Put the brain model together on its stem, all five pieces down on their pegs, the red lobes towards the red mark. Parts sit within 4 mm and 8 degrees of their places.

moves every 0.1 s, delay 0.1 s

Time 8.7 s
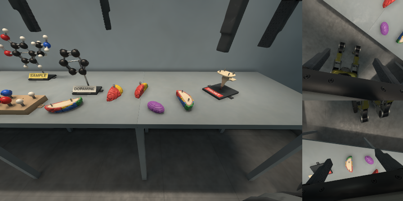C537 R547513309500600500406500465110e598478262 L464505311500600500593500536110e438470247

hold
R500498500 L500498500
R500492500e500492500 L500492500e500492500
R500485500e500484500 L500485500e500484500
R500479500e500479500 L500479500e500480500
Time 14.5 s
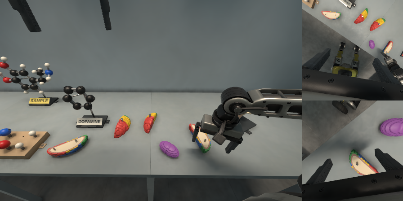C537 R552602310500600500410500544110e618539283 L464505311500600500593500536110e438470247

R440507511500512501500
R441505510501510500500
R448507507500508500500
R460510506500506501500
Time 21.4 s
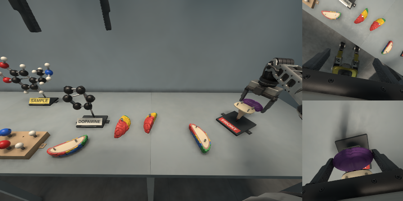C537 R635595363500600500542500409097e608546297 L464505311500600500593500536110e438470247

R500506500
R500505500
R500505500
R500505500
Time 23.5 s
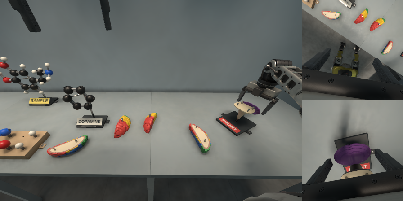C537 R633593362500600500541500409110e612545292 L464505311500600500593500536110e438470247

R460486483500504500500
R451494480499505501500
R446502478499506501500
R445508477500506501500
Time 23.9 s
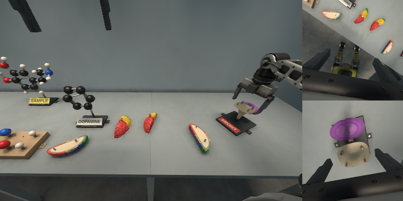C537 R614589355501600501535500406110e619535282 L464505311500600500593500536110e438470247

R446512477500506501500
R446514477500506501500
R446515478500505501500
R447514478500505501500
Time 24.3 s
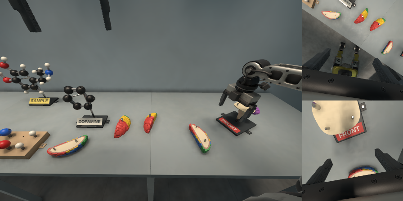C537 R591594345501600501527500404110e620531279 L464505311500600500593500536110e438470247

R448515479499506501500
R450516480499505501500
R456516483500504501500e493526512
R466516486500504500500e493520511
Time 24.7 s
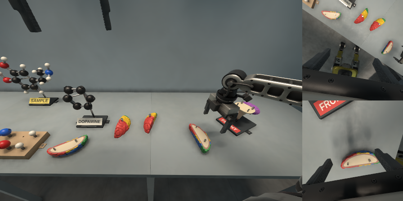C537 R569600335500600500520500402110e617541284 L464505311500600500593500536110e438470247

R478514491500503500500e494515508
R489511496
R496508498
hold
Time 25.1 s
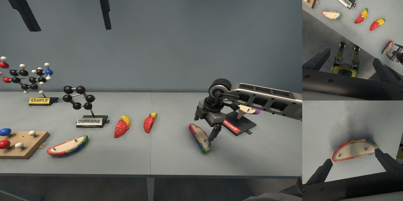C537 R560606332500600500516500401110e615545286 L464505311500600500593500536110e438470247

hold
hold
R500503501
R500507500
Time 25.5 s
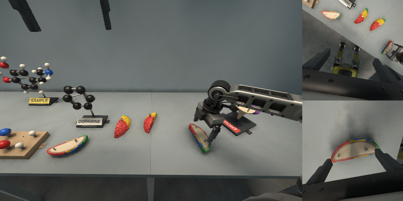C537 R560607332500600500516500401110e615546286 L464505311500600500593500536110e438470247

R500512500
R501515500
R501513500
R501509500500500500486
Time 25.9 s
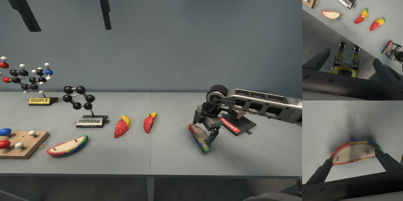C537 R561612332500600500516500401110e615547286 L464505311500600500593500536110e438470247

hold
R500502500
hold
R500500500500500500460
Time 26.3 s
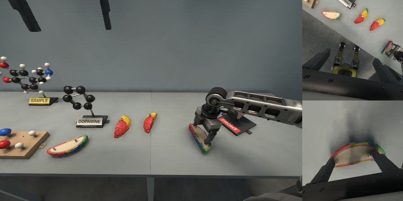C537 R561614332500600500516500401096e615548286 L464505311500600500593500536110e438470247

R500500500500500500460
R500500500500500500490
R500500500500500500490
R500499500500500500490
R500494500
R502487501500498500500
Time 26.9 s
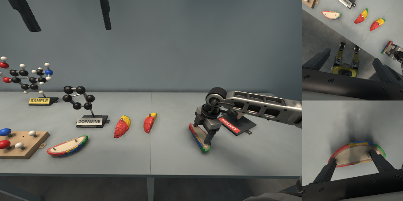C537 R561613332500600500516500401087e615548286 L464505311500600500593500536110e438470247

R509478505500492500500
R518469510500484500500
R529464515500475500500
R537462520500467500500
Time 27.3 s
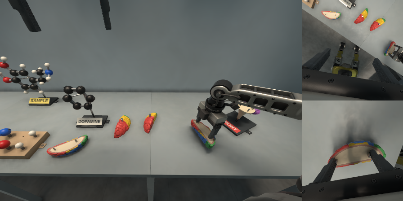C537 R565605334500600500528500404087e616543285 L464505311500600500593500536110e438470247

R542461523500462500500
R545462524500460500500
R546464524500459500500
R546466524501458500500
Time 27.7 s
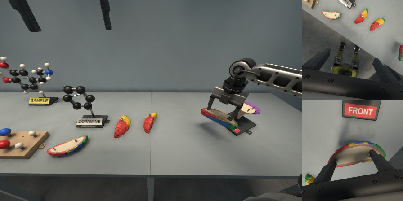C537 R585586345500600500579500438087e619535282 L464505311500600500593500536110e438470247

R545472524501458500500
R546478525500458499500
R545486525500458499500
R542493523500461499500
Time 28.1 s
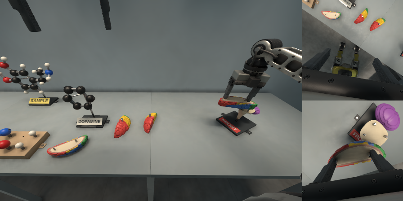C537 R605574356499600500600501496087e614541289 L464505311500600500593500536110e438470247

R534500518501468499500
R525506514501476499500
R515508509500486499500
R506508505500494499500
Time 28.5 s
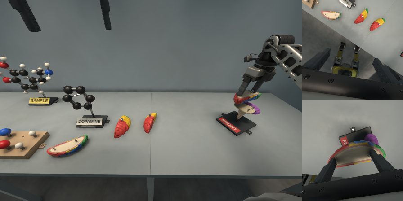C537 R619575362499600500592501538087e610543295 L464505311500600500593500536110e438470247

hold
R500501500
hold
R500500500
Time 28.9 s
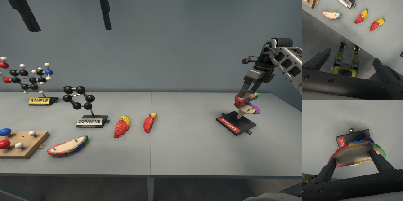C537 R620577363500600500591500541087e610543295 L464505311500600500593500536110e438470247

hold
R500500500
R499501500
R499503500
R500503500
R501504500
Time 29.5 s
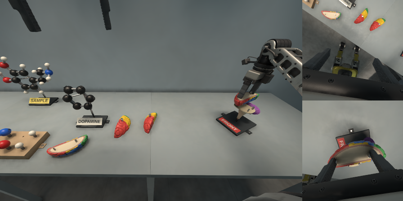C537 R619578363500600500591500541087e610543295 L464505311500600500593500536110e438470247

R500505500
R500505500
R500504500
R500504500
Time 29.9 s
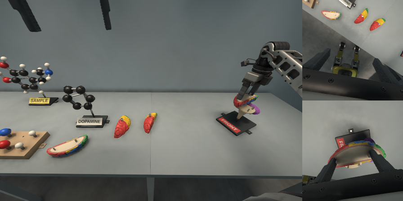C537 R620580363500600500591500541087e610544294 L464505311500600500593500536110e438470247

R500504500
R500504500
R500504500
hold
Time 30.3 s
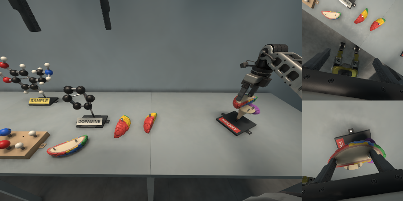C537 R620582363500600500591500541087e611544294 L464505311500600500593500536110e438470247

hold
hold
R500501500500499500519
hold
hold
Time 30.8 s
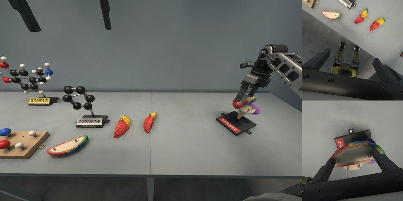C537 R620583363500600500591500542106e611544294 L464505311500600500593500536110e438470247

hold
R500497500
R500492500
R497487500
R491482500500499500500
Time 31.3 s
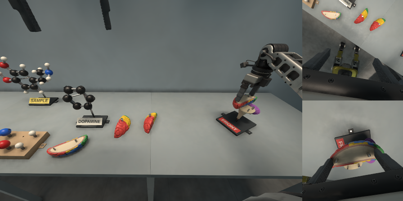C537 R620580363500600500591500542106e610544294 L464505311500600500593500536110e438470247

R481482499500497500500
R470488499500494500500
R458497499500492500491
R448506498500490500500
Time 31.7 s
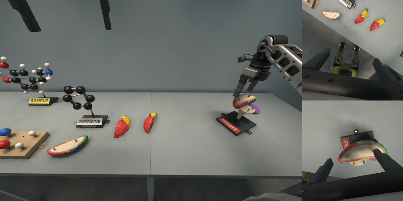C537 R609574363500600500588500547106e610544295 L464505311500600500593500536110e438470247

R442512498500489500486e496505504
R441514498499489500500e492506508
R441513498500489501485e489506512
R441513498500489501500e486508514
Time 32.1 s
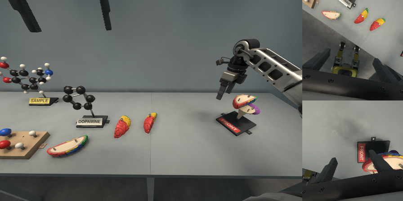C537 R584579362501600500579499561069e606547298 L464505311500600500593500536110e438470247

R441513498500489500484e483507516
R441513498500489500500e479506519
R441513498500490501491e477506519
R441513498500490501500e474504520
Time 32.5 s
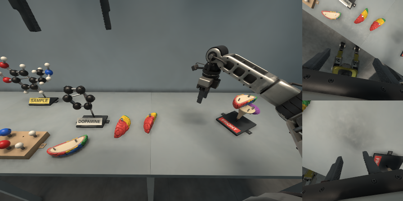C537 R558585361501600500568499573042e598550306 L464505311500600500593500536110e438470247

R441513498500489500500
R442513498500489500500
R442513498500489501500
R442513498500489501500
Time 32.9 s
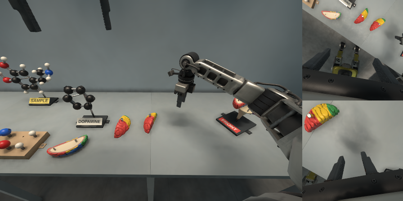C537 R533591360500600500555500583042e583553315 L464505311500600500593500536110e438470247

R442513498500489500497
R444514498500490500500
R452515499500491500500
R463515499501493500500
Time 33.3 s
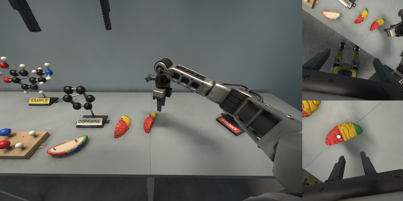C537 R508597359500600500541500591039e564556320 L464505311500600500593500536110e438470247

R475514499501495501500
R487512499
R496508500500499500500
hold
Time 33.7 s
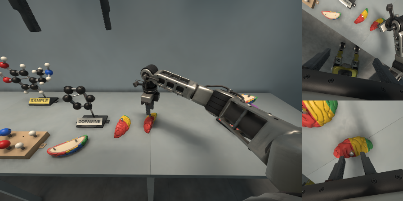C537 R499602359500600500536500593039e558558320 L464505311500600500593500536110e438470247

hold
hold
hold
R500503499
R500507498
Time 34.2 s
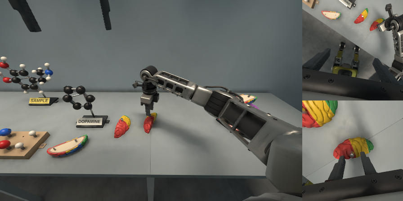C537 R498603359500600500535500594039e558558320 L464505311500600500593500536110e438470247

R501512498500499500500
R501515499
R500513499
R500509500500500500481
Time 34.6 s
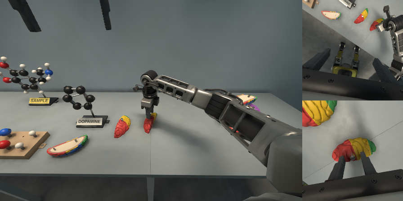C537 R499609358500600500534500594039e559560319 L464505311500600500593500536110e438470247

R500504500
R500502500
hold
R500500500500500500479
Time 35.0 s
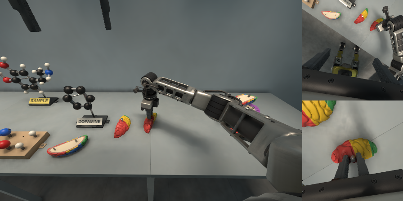C537 R499610359500600500534500594020e559561319 L464505311500600500593500536110e438470247

hold
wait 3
R501495500
R503489500500501500500
R510481501500502500500
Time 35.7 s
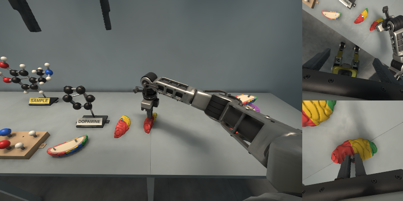C537 R499609358500600500534500594012e559560319 L464505311500600500593500536110e438470247

R520476501500504500500
R534474502500506501500
R545474502500508500500
R552475502499510500500
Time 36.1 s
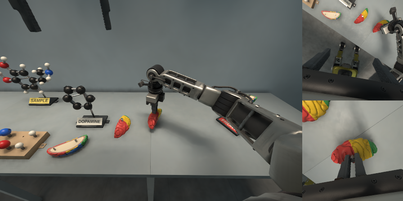C537 R510599359500600500541500591012e571556318 L464505311500600500593500536110e438470247

R555477502500511500500e542484489
R556478502500511500500e542482486
R556477502500511500500
R557478502499510500500
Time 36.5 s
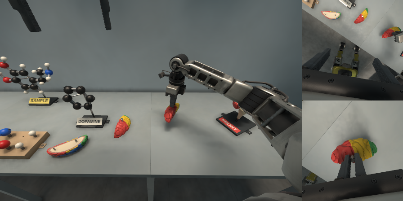C537 R534588360500600500555500583012e589549312 L464505311500600500593500536110e438470247

R557478502499510499500
R556477503500511499500
R556477502500511500500
R557478502500511500500
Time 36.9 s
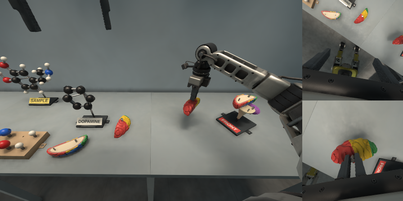C537 R559579361500600500568500573012e602543304 L464505311500600500593500536110e438470247

R557478502500510500500
R556478503500510500500
R556478503500511499500
R557480502500511499500
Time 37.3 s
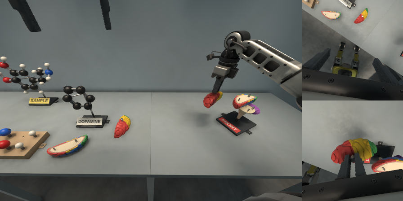C537 R584569362499600500579501561012e608538298 L464505311500600500593500536110e438470247

R557482502500511500500
R556487502500510500500
R553492502500510499500
R542499502500508499500
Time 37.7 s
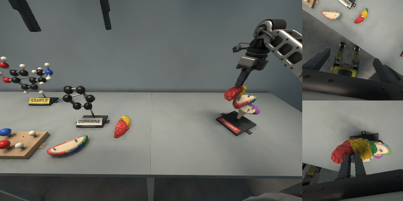C537 R609562363499600500588501548012e609535297 L464505311500600500593500536110e438470247

R530504502500506499500
R517507501
R507507501501501499500
R502504500
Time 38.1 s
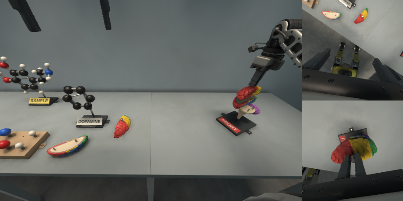C537 R620564363500600500591500541012e609535296 L464505311500600500593500536110e438470247

hold
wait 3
R500501501
R500503501
R500504500
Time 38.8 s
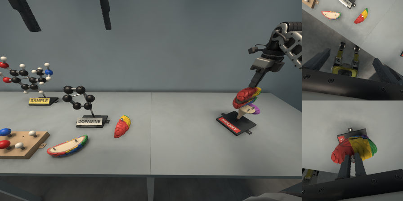C537 R621565363500600500591500541012e609535296 L464505311500600500593500536110e438470247

R500504499
R500504499
R500504500
R500504500
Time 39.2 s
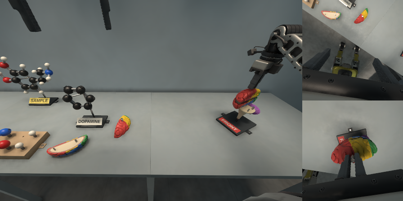C537 R621567363500600500591500541012e610536296 L464505311500600500593500536110e438470247

R500505500
R500505500
R500504500
R500503500
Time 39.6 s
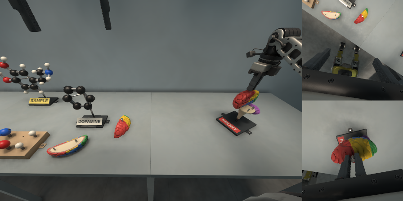C537 R621570363500600500591500541012e610536295 L464505311500600500593500536110e438470247

R500502500
hold
hold
R500501500499500500520
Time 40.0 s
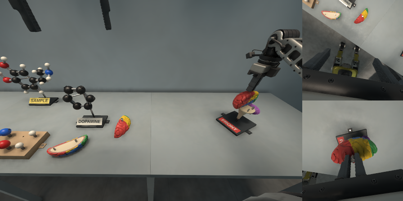C537 R621570363500600500591500541012e611537295 L464505311500600500593500536110e438470247

hold
R500502500500500500500
hold
R500499500
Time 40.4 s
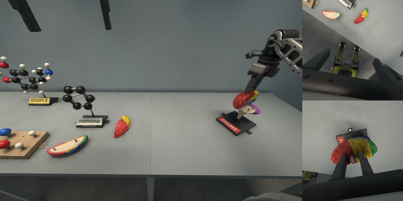C537 R621571363500600500591500541032e610537295 L464505311500600500593500536110e438470247

R500495500
R499489500
R497482499
R493478497500501500503
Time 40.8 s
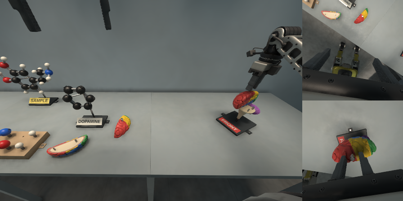C537 R620566363500600500591500541032e610536296 L464505311500600500593500536110e438470247

R483482494500502500500
R472489490500504500511
R462500486500505500500
R454510483500506500521
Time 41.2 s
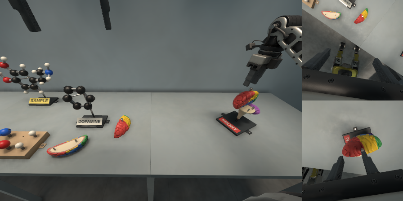C537 R611561360501600501593499537045e611535295 L464505311500600500593500536110e438470247

R449516481499507500500
R447518480499508501522
R447519481500507501500
R447519481500507501516
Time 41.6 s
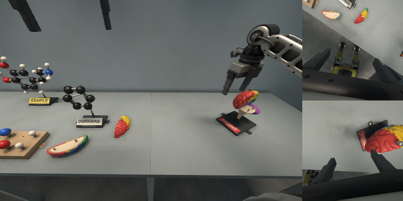C537 R586568351501600501597499526089e615537289 L464505311500600500593500536110e438470247

R447520480500507501500
R447520480499507501505e495503509
R447519481499507501500
R447518482500507501500
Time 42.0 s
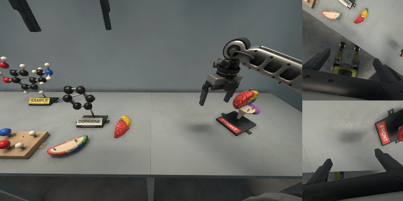C537 R563577342501600500599499516110e612539292 L464505311500600500593500536110e438470247

R448519481500507501500
R449518481500507501500
R454516483500507500500
R461514486500506500500
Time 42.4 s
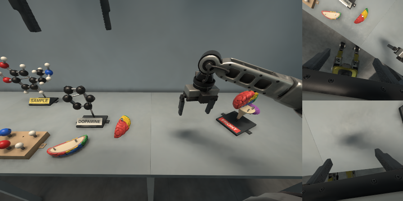C537 R542584334500600500600500505110e604545302 L464505311500600500593500536110e438470247

R472510490
R482506494500502501500
R492503497
hold
